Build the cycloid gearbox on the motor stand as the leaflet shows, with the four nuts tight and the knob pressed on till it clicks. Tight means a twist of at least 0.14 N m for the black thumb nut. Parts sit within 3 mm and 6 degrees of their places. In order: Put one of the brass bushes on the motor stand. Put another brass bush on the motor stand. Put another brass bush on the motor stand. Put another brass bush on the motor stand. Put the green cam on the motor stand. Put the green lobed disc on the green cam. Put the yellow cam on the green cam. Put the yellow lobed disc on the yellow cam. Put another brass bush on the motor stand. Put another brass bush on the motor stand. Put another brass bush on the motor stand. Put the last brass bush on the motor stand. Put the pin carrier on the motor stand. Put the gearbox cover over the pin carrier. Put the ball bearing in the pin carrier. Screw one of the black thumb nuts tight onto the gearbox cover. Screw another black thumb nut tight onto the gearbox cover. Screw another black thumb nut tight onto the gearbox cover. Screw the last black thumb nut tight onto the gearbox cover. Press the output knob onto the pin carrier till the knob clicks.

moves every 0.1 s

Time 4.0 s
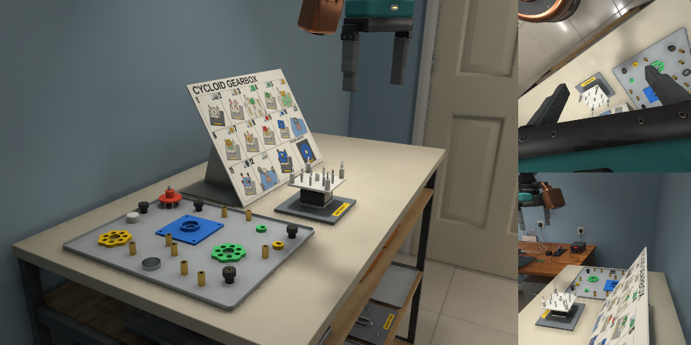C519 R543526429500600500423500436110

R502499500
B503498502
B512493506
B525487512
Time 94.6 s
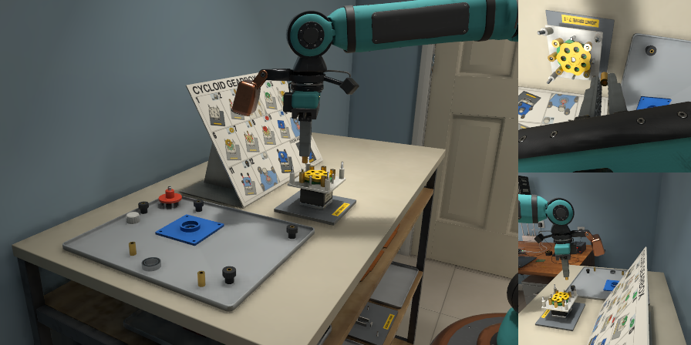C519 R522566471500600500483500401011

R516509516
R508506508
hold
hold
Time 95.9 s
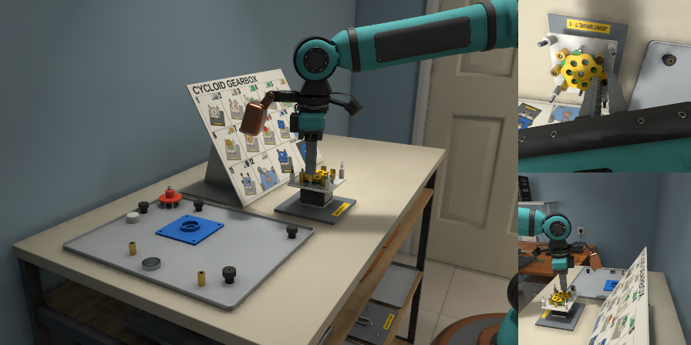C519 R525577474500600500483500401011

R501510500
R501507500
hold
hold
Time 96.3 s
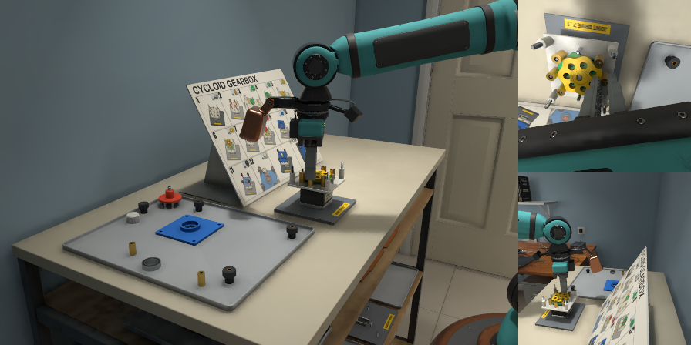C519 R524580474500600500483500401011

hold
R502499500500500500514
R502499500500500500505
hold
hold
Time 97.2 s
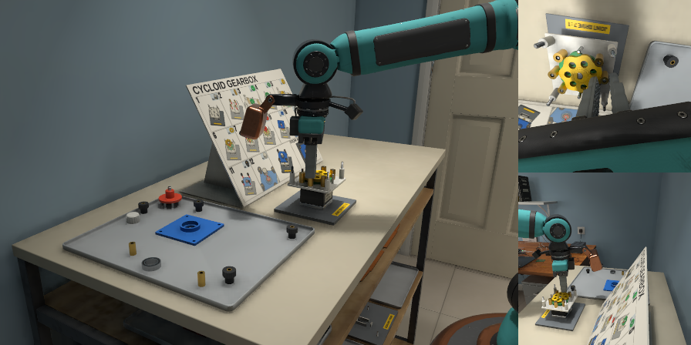C519 R524577474500600500483500401016

R485465477500494500500
R475472462500492500500
R468482451500490500500
R464492445500489500500
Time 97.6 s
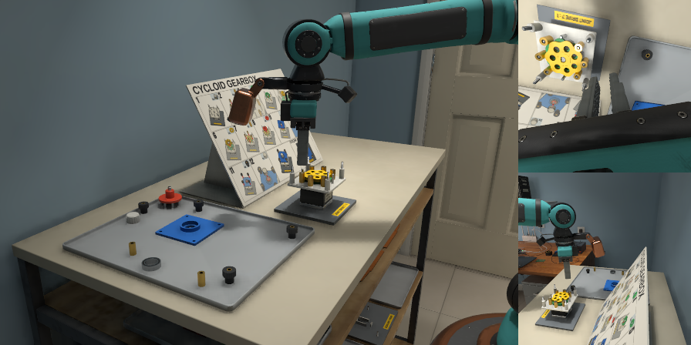C519 R518569464500600501490501400016

R461499442499489500503
R461505441499489500500
R461509441499489500500
R462513441499489500500
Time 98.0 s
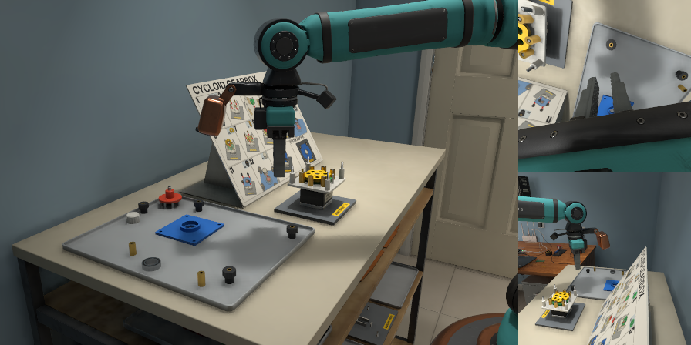C519 R507569449501600501501501400019

R462516442499489501500
R462519443499489501500
R463520443500488501500
R463521443500488500500
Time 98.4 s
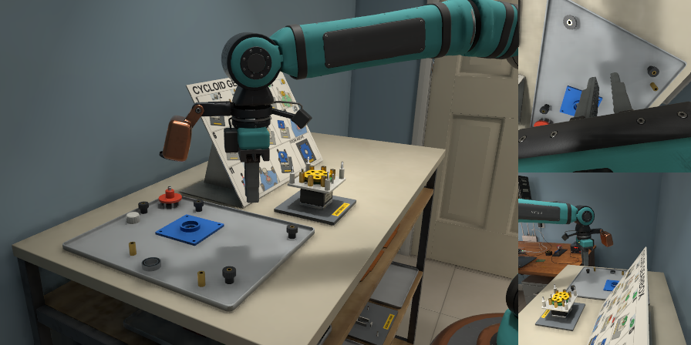C519 R493575429500600501515501401019

R463521444500489500503
R463523445499489500500
R465524447499489500500
R472526456499491501500
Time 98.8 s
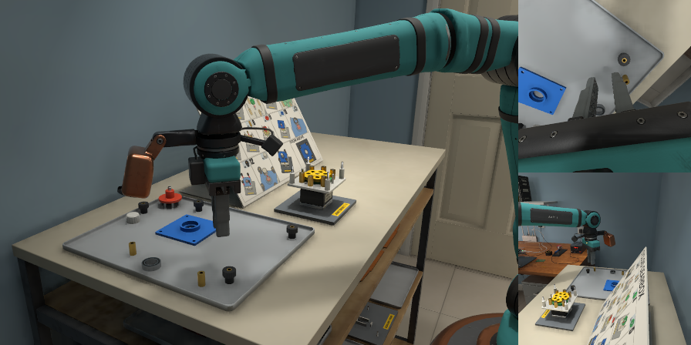C519 R481582411501600501527501404022

R480526467499492501500
R488521481
R494515490
hold
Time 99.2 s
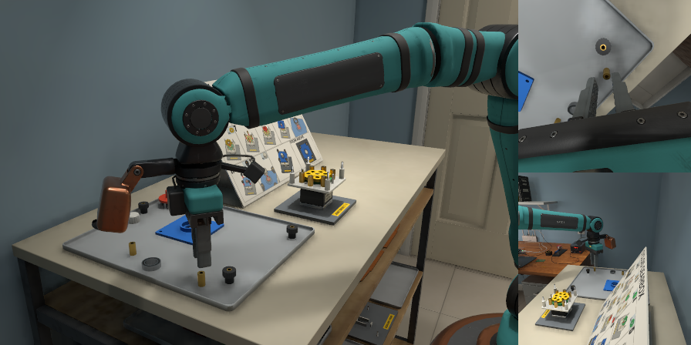C519 R475590403500600500533500406022

R500503498500500500500
hold
hold
hold
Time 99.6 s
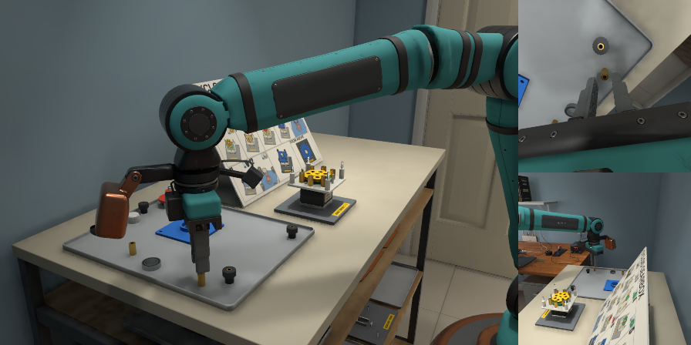C519 R475591403500600500533500406022

R501505500
R501511500
R502513500
R502509500
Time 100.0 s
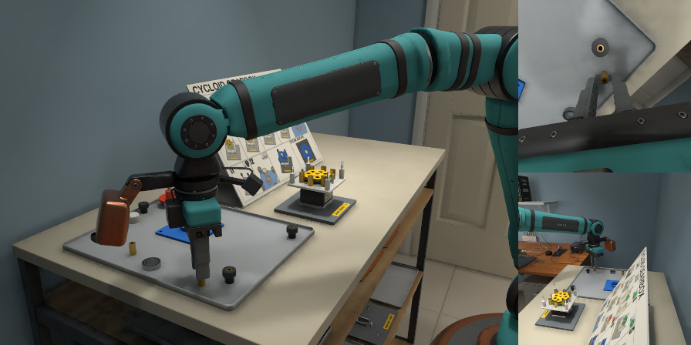C519 R475594403500600500533500406022

R502504500
hold
hold
R501499500500500500478
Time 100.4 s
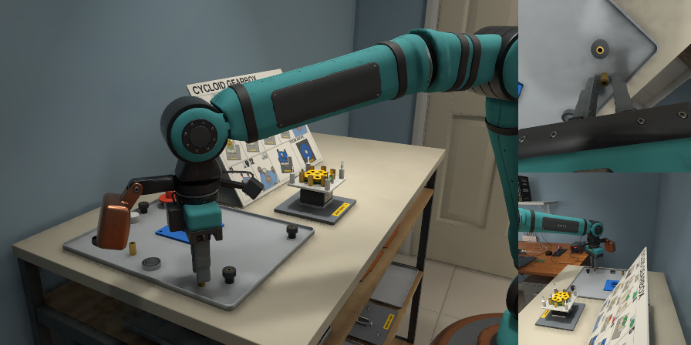C519 R475595403500600500533500406022

hold
hold
hold
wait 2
R501487501
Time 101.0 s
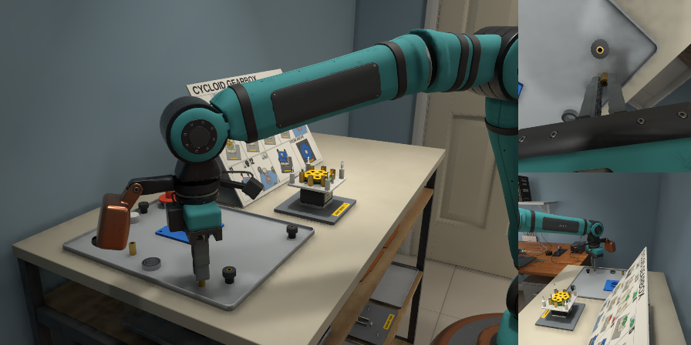C519 R475595403501600500533500406010

R502475502
R510461511500498501500
R520454522500496500500
R531457536500494500500
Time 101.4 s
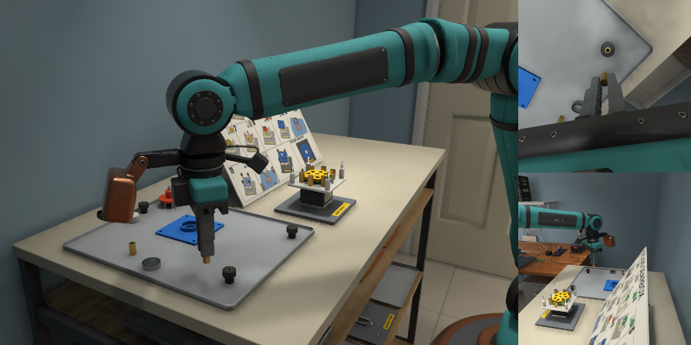C519 R478584406500600500535500406010

R540465547500493500500
R545473553500492500500
R548476557500492500500
R548478557500492500500
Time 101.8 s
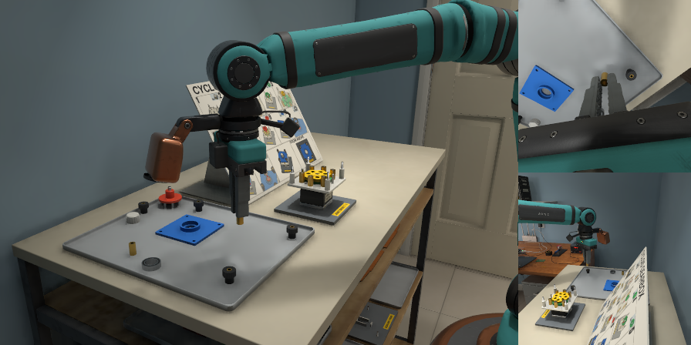C519 R491576422500600500543500410010

R549479558501492500500
R549479558501492500500
R549479558501492500500
R549480558500492500500
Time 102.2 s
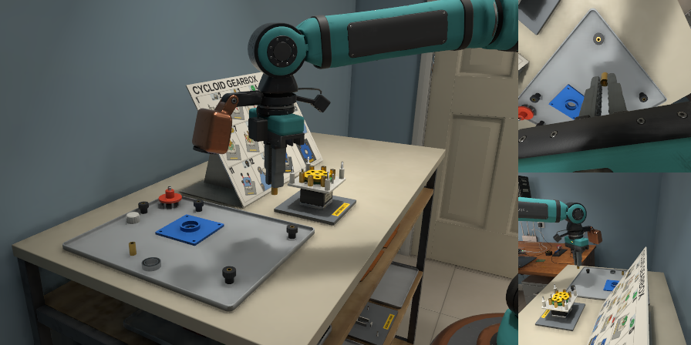C519 R506570440500600500551500414010

R549481558500493500500
R550484558500492500500
R550486559501492500500
R550491559501492500500
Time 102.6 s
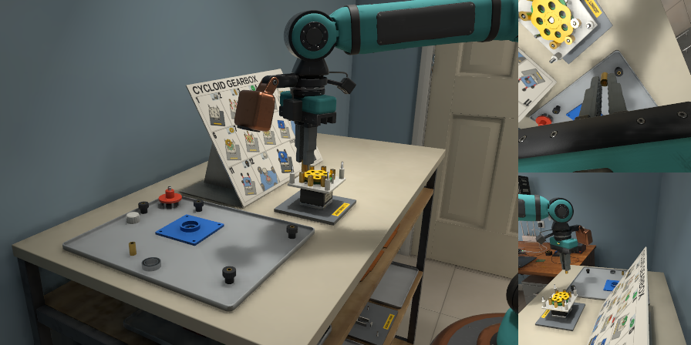C519 R521565458499600500558500419010

R549495558501493499500
R544501552501494499500
R537506543501495499500
R525509530501496500500
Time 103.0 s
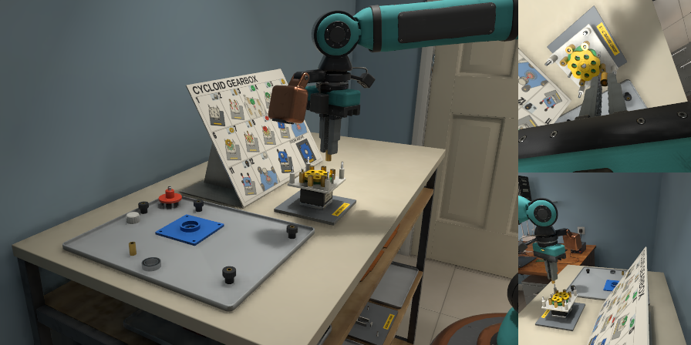C519 R535566474500600500563500423010

R515509518
R507507508
R504503503500500500500
hold
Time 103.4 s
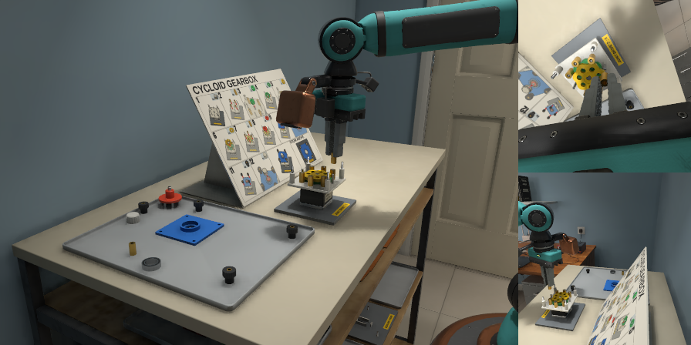C519 R537568477500600500564500424010

R502499500
R501499500
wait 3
R501508500
R501517500
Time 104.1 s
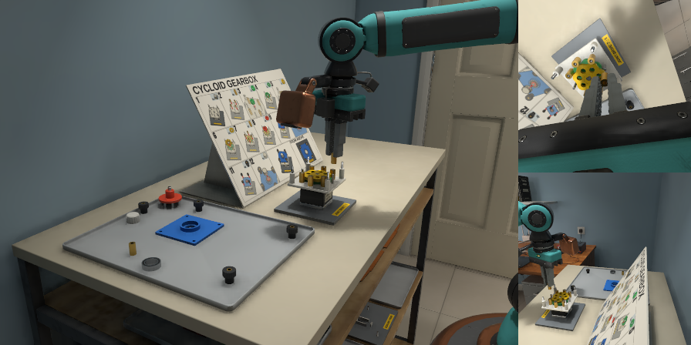C519 R537569477500600500564500423010

R501521500
R501520499
R501517499
R502515500
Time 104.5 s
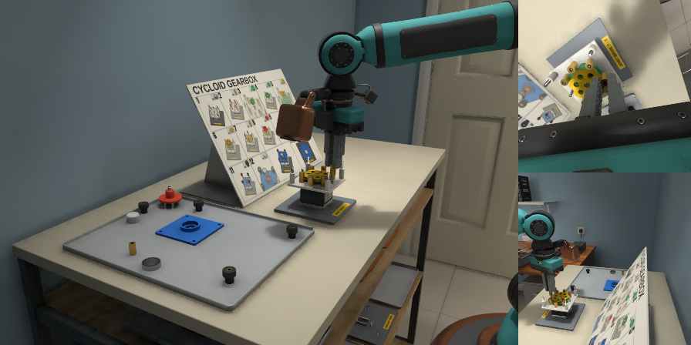C519 R537575477500600500564500423010

R502514500
R501511500
R501507500
hold
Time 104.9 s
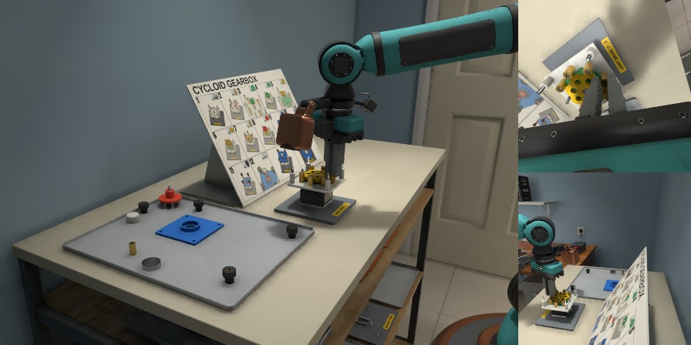C519 R537579477500600500564500423010

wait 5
R501500500
hold
hold
R501500500500500500514
R501500500500500500506
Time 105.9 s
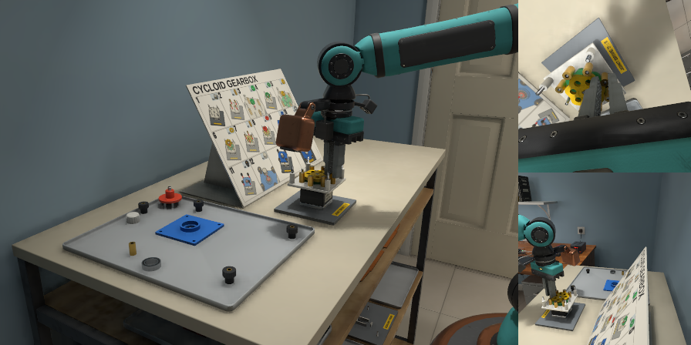C519 R537580477500600500564500423022

hold
hold
R501493500
R501482500
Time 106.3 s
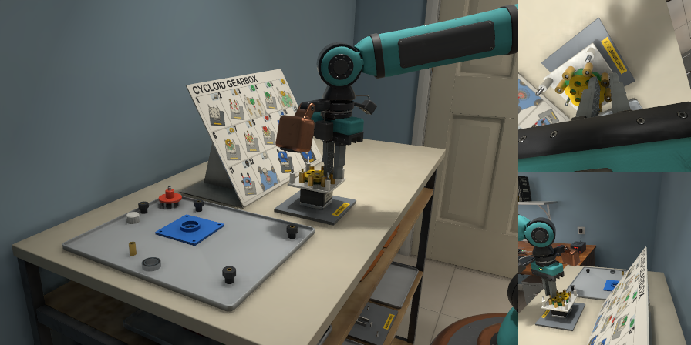C519 R537580477500600500564500423016

R493471496
R479465488
R462468479
R448478472
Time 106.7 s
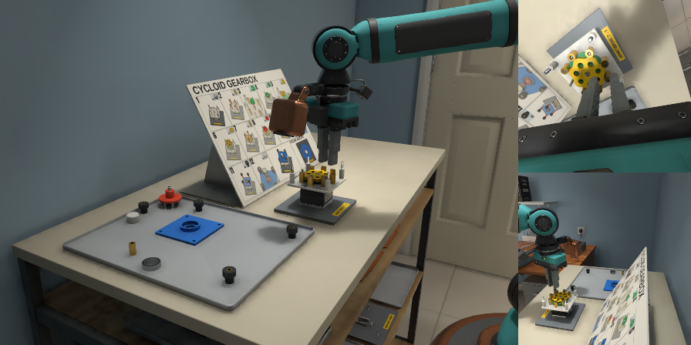C519 R533572475500600500564500423016

R439488467
R435497465
R434503463
R434507464
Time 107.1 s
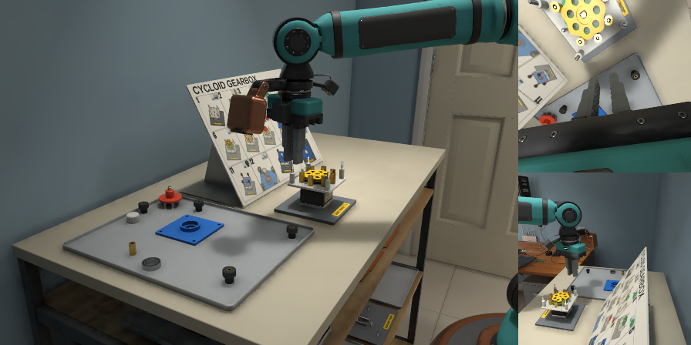C519 R512569464501600501564500423016

R434510464500500501503
R434512464
R435514464
R435515464
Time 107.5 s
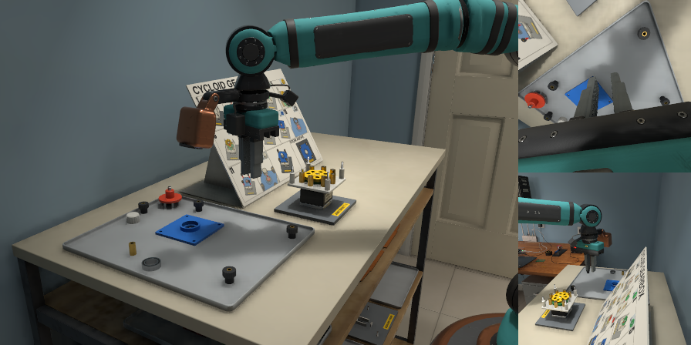C519 R493572455500600501564500423019

R435516465
R435517465
R435517465
R435517465
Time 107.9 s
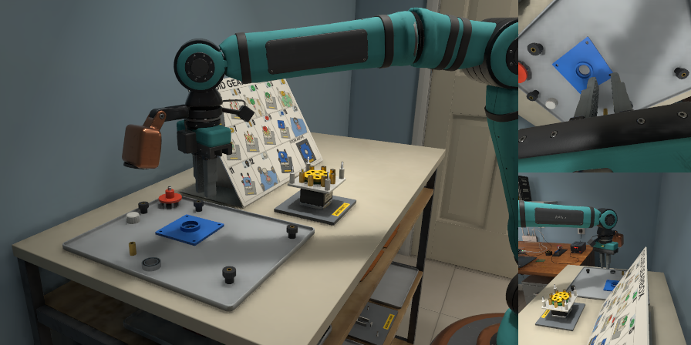C519 R470578442500600501564500423019

R436517465
R436518465
R442521469500500500503
R453524475
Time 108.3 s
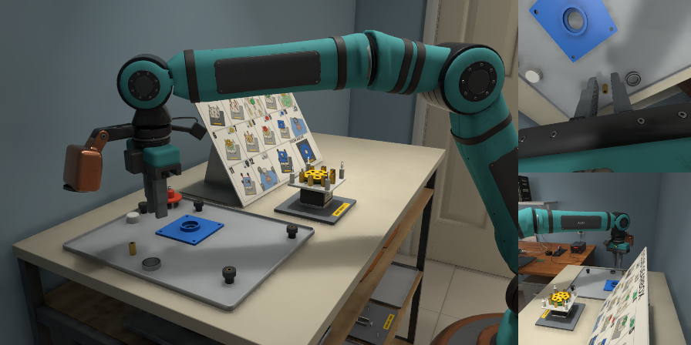C519 R452583433500600501564500423019

R468524482
R482519489
R492512495499500501500
hold
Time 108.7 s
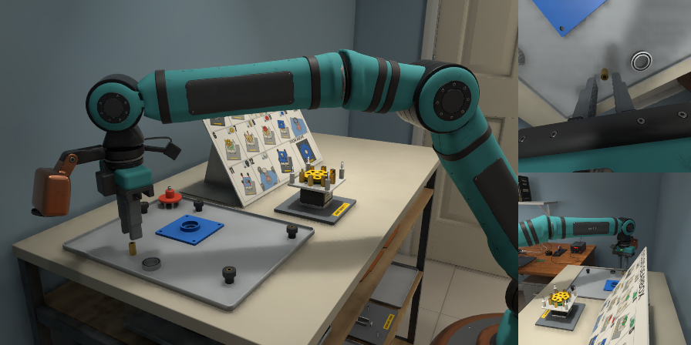C519 R442590427501600501564500423022

hold
hold
hold
hold
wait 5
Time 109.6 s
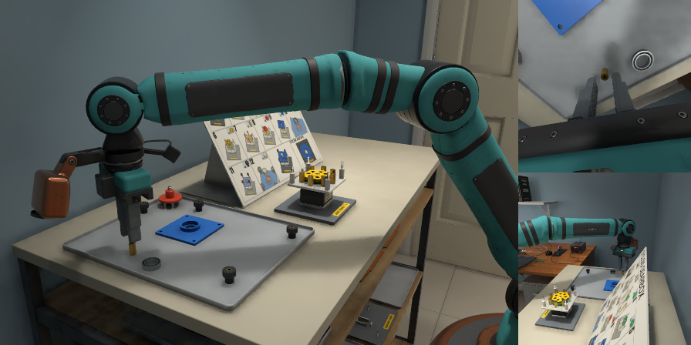C519 R441591427500600500564500423022

R502504500
R502510500
R502511500
R501509500
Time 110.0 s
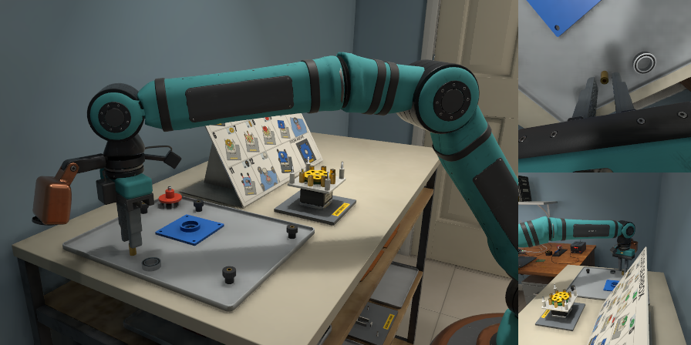C519 R441594427500600500564500423022

hold
hold
hold
R501499500500500500478
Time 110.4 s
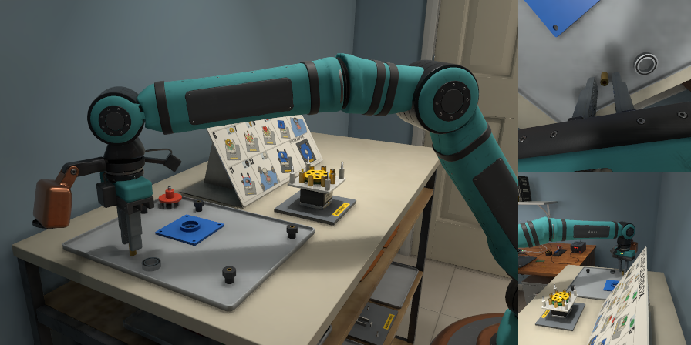C519 R441595427500600500564500423022

hold
hold
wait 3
R502487501
R505475503
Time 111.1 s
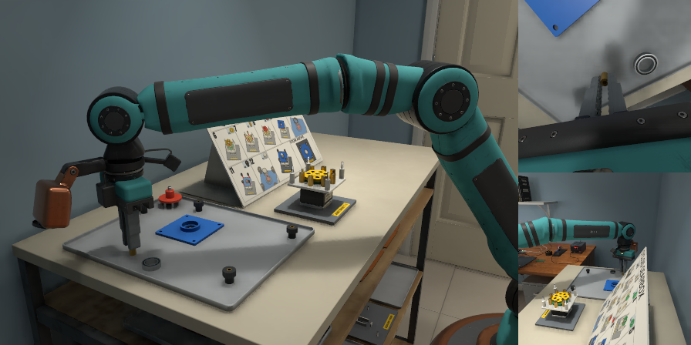C519 R441595427500600500564500423010

R517463511
R531458522
R544461532
R553467539
